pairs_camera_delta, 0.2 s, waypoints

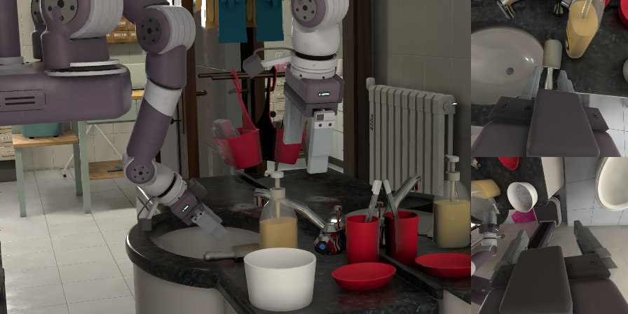R 104 -11 1184, -5 90 43, 28 42 -86, 94. L -40 147 1645, 67 59 45, 26 38 -89, 38. Camera 1377, -3 -98 -17

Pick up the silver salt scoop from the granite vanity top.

R: position x=+0 y=+0 z=+0 rotation rx=+0.1 ry=+0.0 rz=+0.1 | L: position x=+0 y=+0 z=+0 rotation rx=-0.1 ry=+0.0 rz=+0.0
